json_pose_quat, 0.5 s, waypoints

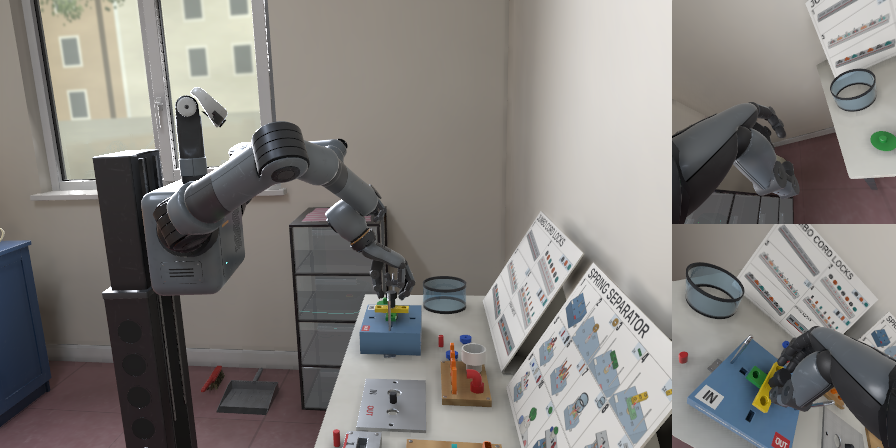R 519 -38 120, 0 -2 -100, 100 -7 1, 34, tips 17 22 124, 26 72 124, 6 72 124, -13 40 66. L 461 332 214, 1 0 -100, -96 -28 -1, 23, tips 18 -19 108, 26 -73 109, 6 -44 75, -13 -40 66. Base. Camera 479 -1294 573, -7 97 -22, 100 6 -5
{"right": {"position": [0.519, -0.038, 0.120], "rotation": [0.007, 0.730, 0.684, -0.004], "gripper": 0.034, "thumb": [0.017, 0.022, 0.124], "index": [0.026, 0.072, 0.124], "middle": [0.006, 0.072, 0.124], "ring": [-0.013, 0.040, 0.066]}, "left": {"position": [0.461, 0.332, 0.214], "rotation": [0.005, -0.800, 0.600, -0.002], "gripper": 0.023, "thumb": [0.018, -0.019, 0.108], "index": [0.026, -0.073, 0.109], "middle": [0.006, -0.044, 0.075], "ring": [-0.013, -0.040, 0.066]}, "base": [0.000, 0.000, 0.000]}

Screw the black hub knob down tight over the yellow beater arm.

{"right": {"position": [0.517, -0.041, 0.120], "rotation": [0.002, 0.437, 0.900, -0.001], "gripper": 0.033, "thumb": [0.017, 0.022, 0.123], "middle": [0.006, 0.073, 0.124]}, "left": {"thumb": [0.017, -0.019, 0.108], "index": [0.027, -0.074, 0.109], "middle": [0.006, -0.044, 0.074]}}
